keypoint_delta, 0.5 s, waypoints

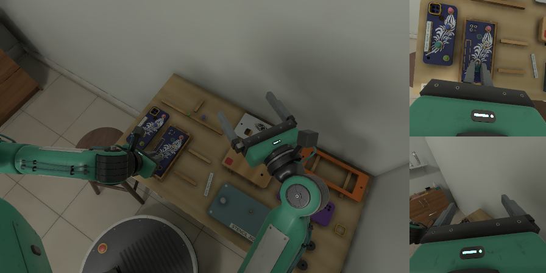R 86 457 269, -42 7 90, 91 3 42, 110. L -169 750 260, 30 86 42, 81 0 -58, 14. Base. Camera 804, -1 91 40, 100 1 0

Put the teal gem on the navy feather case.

R500500500500500500500500500 L502504505497501502504501496 B500500500
